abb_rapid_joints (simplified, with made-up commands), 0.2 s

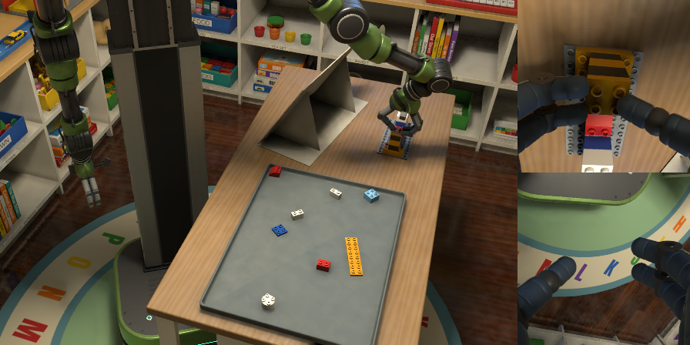R joints -11 -29 29 0 -18 0, -78 -254 626, 38 8 -92, 90 19 39, 45, tips 0 -32 145, 12 30 147, -12 30 147. L joints 84 38 25 -19 -101 -25, 91 696 865, -2 -3 -100, -55 -83 4, 20, tips 0 18 127, 12 -19 130, -12 -19 129. Torso joints 803. Base. Camera 1442 -87 1989, -73 19 -65, 24 97 1
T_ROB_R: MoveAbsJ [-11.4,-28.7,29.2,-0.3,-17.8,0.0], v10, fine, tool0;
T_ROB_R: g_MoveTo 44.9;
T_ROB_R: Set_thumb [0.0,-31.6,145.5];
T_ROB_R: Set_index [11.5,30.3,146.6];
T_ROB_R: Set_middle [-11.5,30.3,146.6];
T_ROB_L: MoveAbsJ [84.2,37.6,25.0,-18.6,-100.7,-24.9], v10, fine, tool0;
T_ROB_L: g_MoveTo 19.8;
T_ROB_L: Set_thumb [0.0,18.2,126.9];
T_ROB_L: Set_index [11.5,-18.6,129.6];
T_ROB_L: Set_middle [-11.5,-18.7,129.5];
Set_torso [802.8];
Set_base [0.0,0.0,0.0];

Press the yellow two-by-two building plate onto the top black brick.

T_ROB_R: MoveAbsJ [-11.0,-29.5,30.9,-0.8,-18.7,0.2], v40, fine, tool0;
T_ROB_R: g_MoveTo 45.4;
T_ROB_R: Set_thumb [0.0,-32.5,145.2];
T_ROB_R: Set_index [11.5,30.7,146.7];
T_ROB_R: Set_middle [-11.5,30.7,146.7];
T_ROB_L: MoveAbsJ [84.4,36.9,26.0,-18.5,-100.7,-25.1], v20, fine, tool0;
T_ROB_L: g_MoveTo 4.9;
T_ROB_L: Set_thumb [0.0,15.8,128.5];
T_ROB_L: Set_index [11.5,-16.6,129.5];
T_ROB_L: Set_middle [-11.5,-16.7,129.5];
Set_torso [801.8];
Set_base [0.0,0.1,0.0];
